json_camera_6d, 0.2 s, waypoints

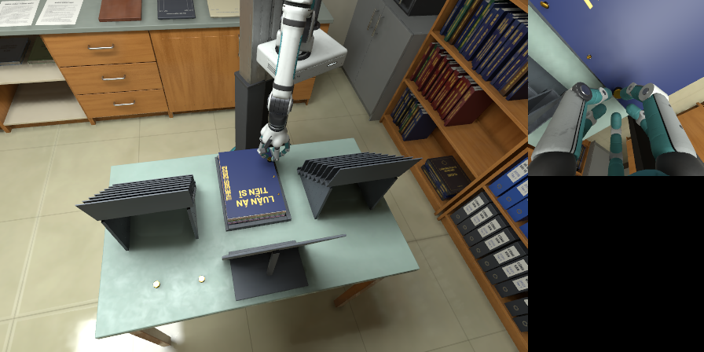R 32 -88 1128, -8 57 82, -18 -82 55, 33, tips 0 -24 146, 23 -8 146, 15 20 146, -14 20 146, -23 -7 147. Base. Camera 978, 8 -57 -82
{"arm": {"position": [0.032, -0.088, 1.128], "rotation": [-0.981, 0.105, -0.164, -0.179, -0.817, 0.548], "gripper": 0.033, "thumb": [0.000, -0.024, 0.146], "index": [0.023, -0.008, 0.146], "middle": [0.015, 0.020, 0.146], "ring": [-0.014, 0.020, 0.146], "little": [-0.023, -0.007, 0.147]}, "base": [0.000, 0.000, 0.000]}

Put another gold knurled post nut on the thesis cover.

{"arm": {"position": [0.057, -0.103, 1.116], "rotation": [-0.897, 0.320, -0.304, -0.435, -0.759, 0.484], "gripper": 0.033, "thumb": [0.000, -0.024, 0.147], "index": [0.024, -0.009, 0.146], "middle": [0.014, 0.019, 0.146], "ring": [-0.014, 0.020, 0.146], "little": [-0.023, -0.008, 0.147]}, "base": [0.000, 0.000, 0.000]}
